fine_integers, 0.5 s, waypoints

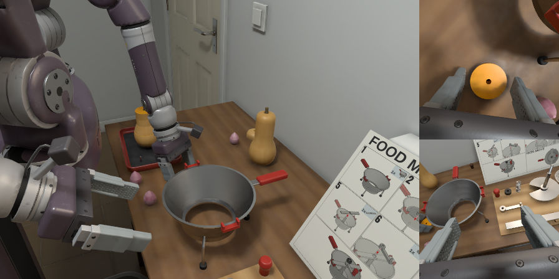R 167 -314 233, 84 -2 -55, -5 -100 -5, 94. L 335 -16 34, 17 -25 -95, -84 -55 0, 70. Base. Camera 138 -673 574, 33 78 -52, 92 -39 0
16674,-31404,23340,-27492,1097,-14863,9400,33489,-1606,3369,26180,-14113,4028,7032,0,0,0

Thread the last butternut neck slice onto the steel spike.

16664,-31401,23339,-27495,1088,-14871,9400,33571,-1695,1841,26167,-14119,4074,7032,8,1,-1
